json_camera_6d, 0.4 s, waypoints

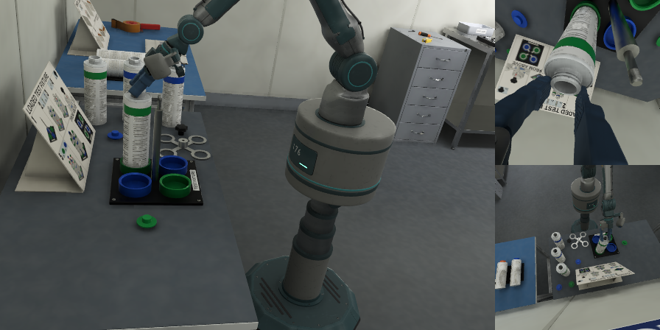R -338 -222 1412, -70 68 22, 21 49 -84, 44. Base. Camera 1584, 15 -87 -48
{"arm": {"position": [-0.338, -0.222, 1.412], "rotation": [0.686, 0.541, 0.487, 0.213, 0.491, -0.845], "gripper": 0.044}, "base": [0.000, 0.000, 0.000]}

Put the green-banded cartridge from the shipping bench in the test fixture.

{"arm": {"position": [-0.340, -0.209, 1.420], "rotation": [0.688, 0.535, 0.491, 0.213, 0.498, -0.841], "gripper": 0.034}, "base": [0.000, 0.000, 0.000]}
